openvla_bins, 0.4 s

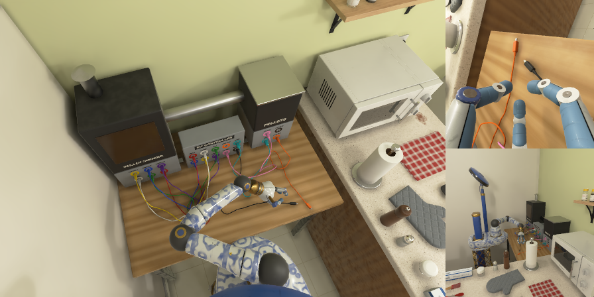R 278 220 1312, 78 28 56, -63 40 67, 24, tips 0 -20 147, 18 10 147, -18 10 146. Base. Camera 1335, -1 -49 -87

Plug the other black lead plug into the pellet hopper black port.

131 143 136 128 134 140 44 128 128 128 128 128 128 128 128 128 128 128 128
